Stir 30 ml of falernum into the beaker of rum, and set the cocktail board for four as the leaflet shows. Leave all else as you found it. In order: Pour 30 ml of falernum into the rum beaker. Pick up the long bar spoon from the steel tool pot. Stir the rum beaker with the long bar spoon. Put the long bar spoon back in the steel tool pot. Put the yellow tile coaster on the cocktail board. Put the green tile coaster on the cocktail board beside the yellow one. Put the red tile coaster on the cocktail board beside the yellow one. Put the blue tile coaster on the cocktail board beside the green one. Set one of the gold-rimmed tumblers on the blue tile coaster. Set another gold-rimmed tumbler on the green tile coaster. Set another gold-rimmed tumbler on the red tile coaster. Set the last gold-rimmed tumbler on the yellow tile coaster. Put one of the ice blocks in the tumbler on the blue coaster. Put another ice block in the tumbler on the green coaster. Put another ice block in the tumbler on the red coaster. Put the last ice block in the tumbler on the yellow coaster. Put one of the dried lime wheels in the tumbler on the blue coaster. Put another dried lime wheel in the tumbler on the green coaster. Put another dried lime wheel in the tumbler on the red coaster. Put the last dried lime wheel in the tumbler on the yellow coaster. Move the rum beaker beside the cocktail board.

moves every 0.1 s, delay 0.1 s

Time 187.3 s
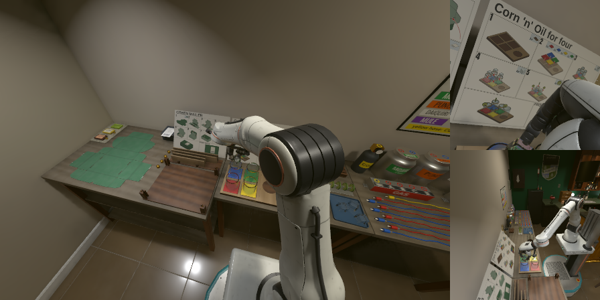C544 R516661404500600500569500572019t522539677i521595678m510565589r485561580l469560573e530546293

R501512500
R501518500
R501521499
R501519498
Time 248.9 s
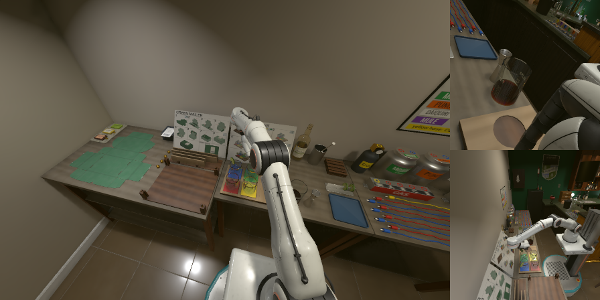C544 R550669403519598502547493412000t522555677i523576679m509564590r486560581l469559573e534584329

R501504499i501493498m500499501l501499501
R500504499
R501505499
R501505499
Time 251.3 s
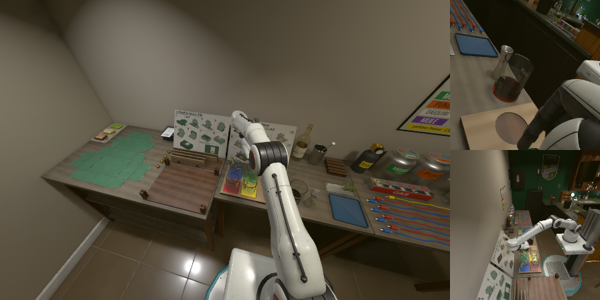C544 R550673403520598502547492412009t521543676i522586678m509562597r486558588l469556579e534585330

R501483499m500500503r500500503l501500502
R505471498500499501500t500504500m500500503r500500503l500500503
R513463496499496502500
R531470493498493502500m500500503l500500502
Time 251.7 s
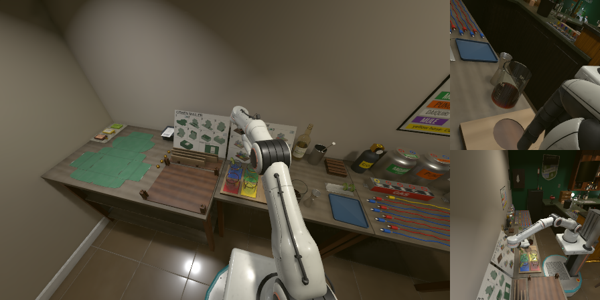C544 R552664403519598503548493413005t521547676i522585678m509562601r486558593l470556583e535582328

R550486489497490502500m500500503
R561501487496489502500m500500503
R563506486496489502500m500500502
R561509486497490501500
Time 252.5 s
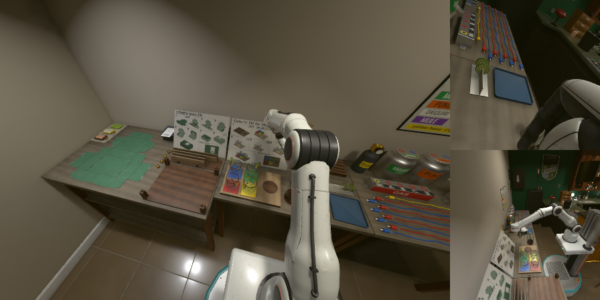C544 R599664393512599499573491432004t521548676i522585678m509561605r486558593l469556584e553565318

R562512484501490500500
R561511484502490500500
R561511484502489500500
R561511483503489500500
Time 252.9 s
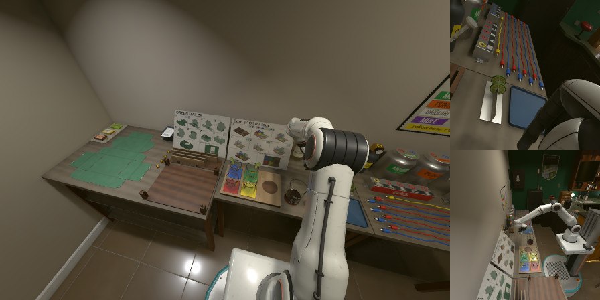C544 R626669388510600502583493445004t521548676i522585678m509561605r486558593l469556584e563562313

R561512483503489500500
R561511483504488499500
R561510482505488499500
R555509483505489498500
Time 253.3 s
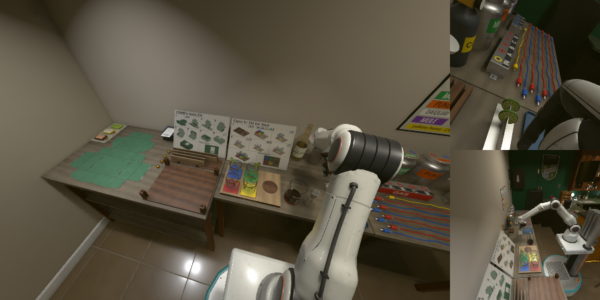C544 R652675381507599507592496460004t521548676i522585678m509562605r486558593l469556584e574560307

R549508485505490498500
R535507489505492498500
R523504492504495498500
R511501496502497498500
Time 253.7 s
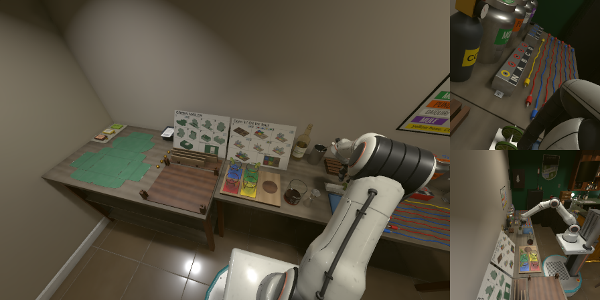C544 R671679377506599514596498473004t521548676i522585678m509562605r486558593l469556584e583560302

hold
hold
R499499499
hold
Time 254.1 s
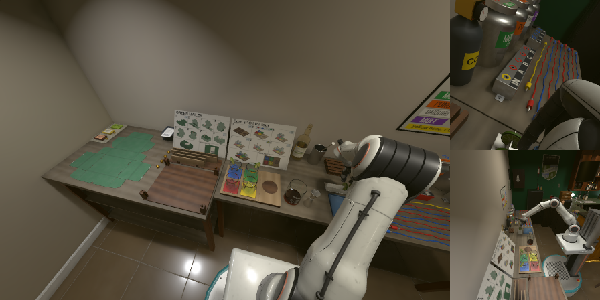C544 R673679376507599515597497475004t521548676i522585678m509562605r486558593l469556584e584560301

hold
hold
R498499500
hold
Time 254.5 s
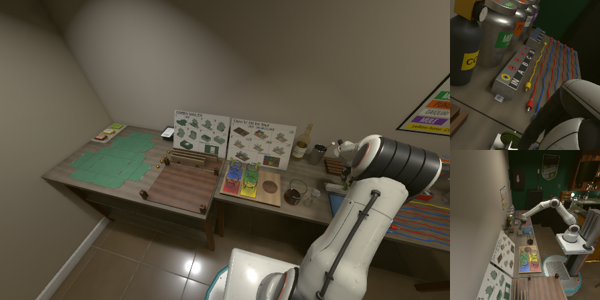C544 R673679376507599515597497475004t521548676i522585678m509562605r486558593l469556584e584560301

R499499499
hold
R501501499
R507505500
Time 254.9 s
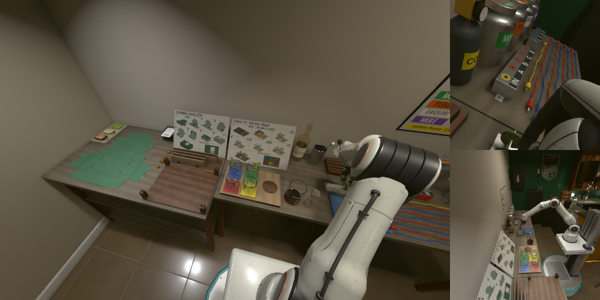C544 R673679376507599515597497475004t521548676i522585678m509562605r486558593l469556584e584560301

R512511500
R514519501501499500500
R512523500
R507520500
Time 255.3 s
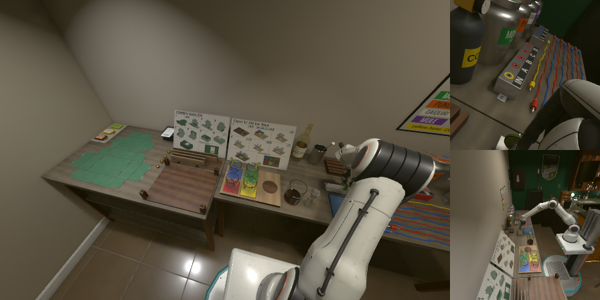C544 R678685377507599516597497475004t521548676i522585678m509562605r486558593l469556584e587564303

R501513500
R499505499
hold
R499501499
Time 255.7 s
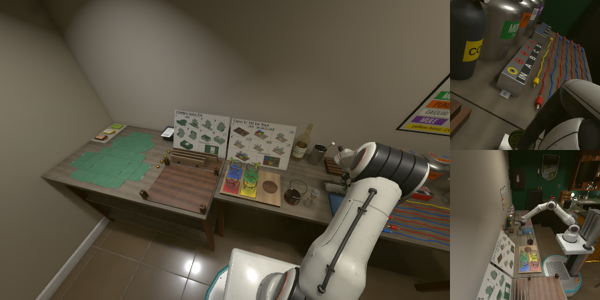C544 R679690377507598516597497475004t521548676i522585678m509562605r486558593l469556584e590567305

hold
Rt500502501i501495500
Rt500504501i501494500
Rt500504500i501494500
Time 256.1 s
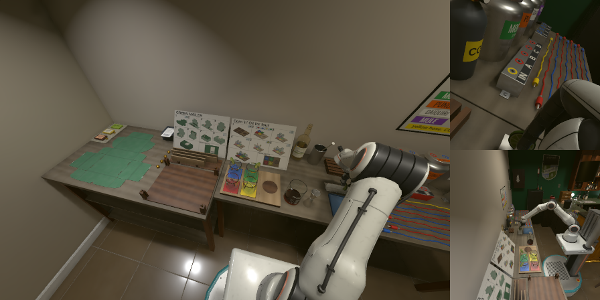C544 R679690377507598516597497475002t521548677i522583679m509562605r486558593l469556584e590567305

Rt500506500i500494500
Rt500507500i500494500
Rt500506500
R499500498t500503499
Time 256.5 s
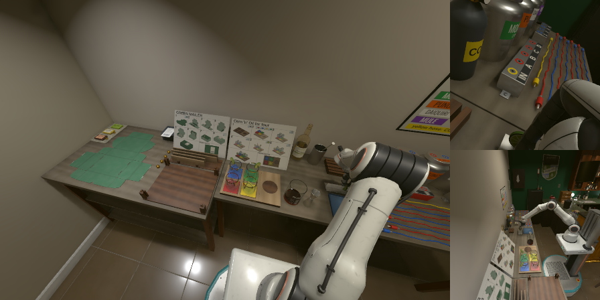C544 R679690377507598516597497475000t521552677i523577679m509562605r486558593l469556584e590567305

R500492498t500507497i501492497m500500499r500500499l501500499
R500480499t501512495i502487495m500500496r500500496l501500496
R499468499t501515495i502485495m500499495
R494463499500502500500t501511497i501491497m500500495r500500496l501501496
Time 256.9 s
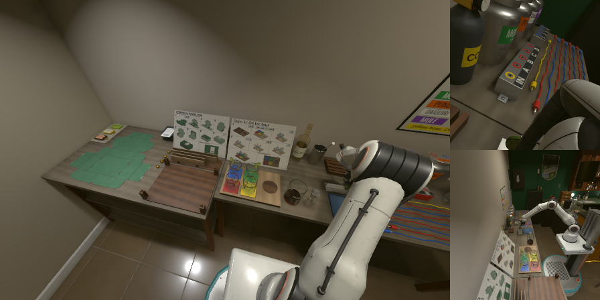C544 R679684377507598516597497475000t521554677i523575678m509562603r486558591l470556582e589565303

R482461500500508500500t501507498i501493498m500500495r500500496l501501496
R467464502501514500500t501509498i501491497m500500495r500500496
R451473504500517500500t502510497i502489496m500500496r500501496l500501497
R440482504499517501500t502512497i502488496m500500496r499501496l500501497
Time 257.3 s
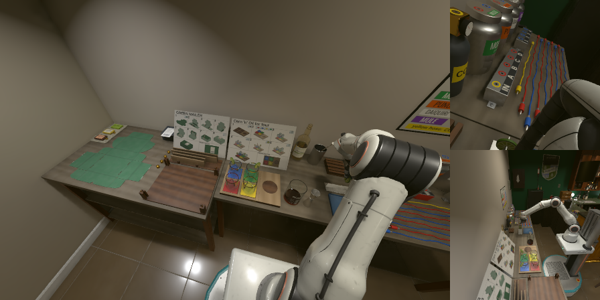C544 R670669377510598517592497461000t521554677i523575679m509561596r486557586l470557578e582558300

R435488504499515502500t502513496i502487495m500500496r499501496l500501497
R435491503499514502500t502515495i503486495m500500496r499501496l500501497
R436493503498513502500m500501497l500501497
R434494503498512502500m500502498r500502498
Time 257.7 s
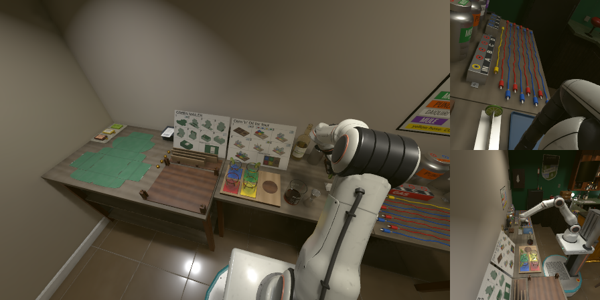C544 R643664378513598514581497442000t521555677i524575679m509561592r486559581l469558574e570553301

R434494503499511502500m500502498r500502498l500501499
R435494502499510502500
R435494501499510502500
R436494500499509501500
